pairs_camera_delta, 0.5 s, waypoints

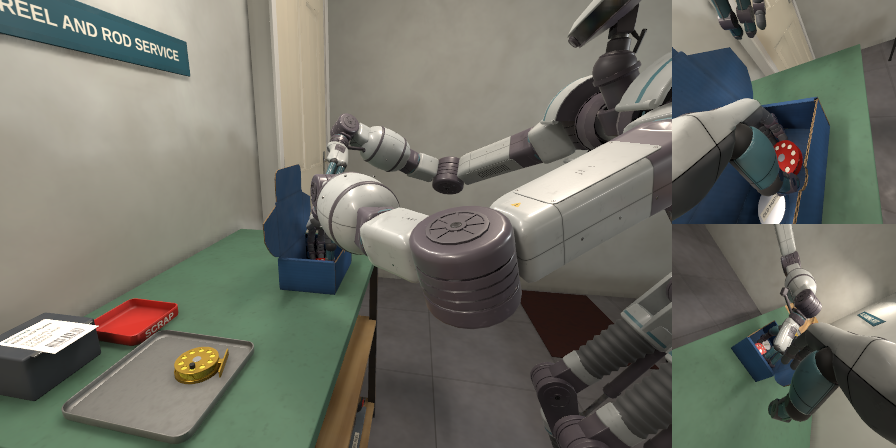R -27 -106 1110, -36 93 12, 2 13 -99, 69, tips 21 13 153, 30 103 154, 6 103 155. L -37 105 973, 1 96 27, 40 25 -88, 61, tips 22 -16 153, 30 -96 155, 6 -97 155. Base. Camera 1211, -1 -96 -27

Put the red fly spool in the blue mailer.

R: position x=+0 y=+0 z=+0 grip=+1 thumb thumb_x=+0 thumb_y=+1 thumb_z=+0 index index_x=+0 index_y=+0 index_z=+0 middle middle_x=+0 middle_y=+0 middle_z=+0 | L: position x=+1 y=+5 z=+1 rotation rx=+0.1 ry=+0.0 rz=+0.1 grip=-14 thumb thumb_x=+0 thumb_y=+1 thumb_z=+0 index index_x=+0 index_y=+1 index_z=+0 middle middle_x=+0 middle_y=+1 middle_z=+0 | base forward=+0 left=+0 turn_left=+0.0
